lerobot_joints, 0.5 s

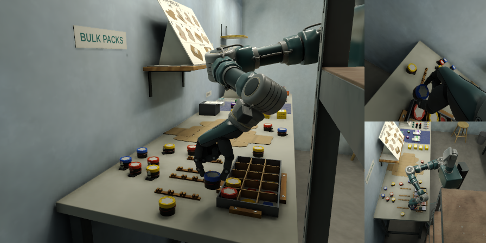R joints 81 1 -102 107 -134 104 -55, 428 134 92, 3 0 -100, 95 -31 3, 23, tips 15 20 124, 15 71 126, 6 45 63, -10 41 56, -22 42 51. Torso joints 695. Base. Camera 427 739 367, 11 -97 -23, -99 -11 -3
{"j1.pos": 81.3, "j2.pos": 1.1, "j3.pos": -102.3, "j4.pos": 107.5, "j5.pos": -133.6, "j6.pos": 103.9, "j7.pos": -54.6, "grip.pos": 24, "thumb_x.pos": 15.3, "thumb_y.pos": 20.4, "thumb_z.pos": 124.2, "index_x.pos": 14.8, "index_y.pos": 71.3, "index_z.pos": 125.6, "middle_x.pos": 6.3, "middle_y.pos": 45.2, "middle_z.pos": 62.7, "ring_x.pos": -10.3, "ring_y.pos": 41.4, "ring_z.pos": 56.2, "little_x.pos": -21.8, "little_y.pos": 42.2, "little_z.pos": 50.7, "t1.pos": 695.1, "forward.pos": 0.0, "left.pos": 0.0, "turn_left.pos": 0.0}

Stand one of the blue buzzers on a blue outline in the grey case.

{"j1.pos": 81.4, "j2.pos": -11.3, "j3.pos": -107.2, "j4.pos": 115.8, "j5.pos": -118.7, "j6.pos": 115.6, "j7.pos": -22.9, "grip.pos": 8, "thumb_x.pos": 16.0, "thumb_y.pos": 31.1, "thumb_z.pos": 122.3, "index_x.pos": 16.0, "index_y.pos": 61.3, "index_z.pos": 123.6, "middle_x.pos": 6.3, "middle_y.pos": 44.4, "middle_z.pos": 63.0, "ring_x.pos": -10.3, "ring_y.pos": 42.4, "ring_z.pos": 55.7, "little_x.pos": -21.0, "little_y.pos": 41.4, "little_z.pos": 51.1, "t1.pos": 694.7, "forward.pos": 0.1, "left.pos": 0.0, "turn_left.pos": 0.0}
